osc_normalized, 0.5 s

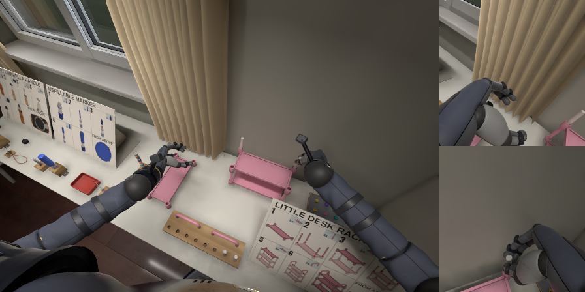R 567 -215 222, 40 31 -86, 62 -79 0, 5, tips 14 36 124, 23 55 125, 6 56 125, -10 42 56, -22 42 51. L 494 205 247, 50 -65 -57, -80 -60 0, 55, tips 15 -12 125, 24 -82 125, 6 -82 125, -10 -40 66, -21 -39 60. Base. Camera 123 13 846, 59 10 -80, 18 -98 0

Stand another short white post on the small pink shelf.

[0.000, 0.000, 0.000, 0.000, 0.000, 0.000, 0.65, -0.002, -0.084, 0.013, 0.005, 0.073, 0.010, 0.001, 0.064, 0.010, 0.000, -0.001, 0.010, 0.000, 0.000, 0.000, 0.000, 0.000, 0.000, 0.000, 0.000, 0.000, -0.15, 0.000, 0.000, 0.000, 0.000, 0.000, 0.000, 0.000, 0.000, 0.000, 0.000, 0.000, 0.000, 0.000, 0.000, 0.000, 0.000, 0.000, 0.000]
